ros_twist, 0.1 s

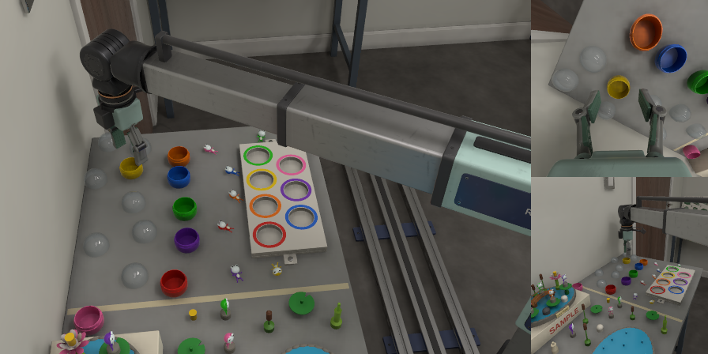R 284 -887 63, 0 0 -100, 2 100 0, 62. Base. Camera 720 -101 861, -51 -48 -72, -68 73 0

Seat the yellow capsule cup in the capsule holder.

twist: {linear: {x: -0.001, y: -0.001, z: -0.021}, angular: {x: 0.00, y: 0.00, z: 0.00}}
gripper: {position: 0.062}
cmd_vel: {linear: {x: 0.000, y: 0.000}, angular: {z: 0.00}}
